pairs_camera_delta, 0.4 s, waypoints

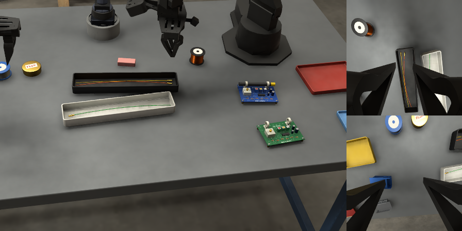R -412 -123 1034, -9 72 69, 99 -2 14, 66. L -3 -169 1171, -5 71 70, -7 70 -71, 30. Camera 1657, 7 -72 -69

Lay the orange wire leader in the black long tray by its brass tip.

R: position x=+0 y=+0 z=+0 rotation rx=+0.0 ry=-0.1 rz=+0.0 | L: position x=+1 y=-4 z=-4
